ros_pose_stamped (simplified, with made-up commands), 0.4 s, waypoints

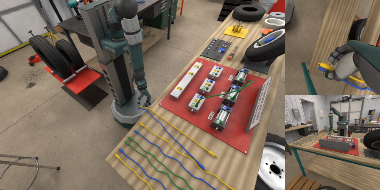R 421 -219 803, 0 -67 -74, 57 61 -55, 27, tips 15 25 124, 24 68 125, 6 68 125. Base. Camera 806 -578 1570, -45 44 -78, 77 63 -8
pose: {position: {x: 0.4210, y: -0.2194, z: 0.8025}, orientation: {x: 0.278, y: 0.890, z: -0.345, w: 0.108}}
gripper: {position: 0.0274}
thumb: {thumb_x: 0.0151, thumb_y: 0.0255, thumb_z: 0.1242}
index: {index_x: 0.0242, index_y: 0.0679, index_z: 0.1249}
middle: {middle_x: 0.0062, middle_y: 0.0680, middle_z: 0.1250}
base: {forward: 0.0000, left: 0.0000, turn_left: 0.000}

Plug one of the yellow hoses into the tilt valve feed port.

pose: {position: {x: 0.4245, y: -0.2261, z: 0.7983}, orientation: {x: 0.279, y: 0.889, z: -0.346, w: 0.107}}
gripper: {position: 0.0277}
thumb: {thumb_x: 0.0151, thumb_y: 0.0247, thumb_z: 0.1245}
index: {index_x: 0.0242, index_y: 0.0680, index_z: 0.1249}
middle: {middle_x: 0.0063, middle_y: 0.0679, middle_z: 0.1250}
base: {forward: 0.0001, left: 0.0000, turn_left: 0.000}
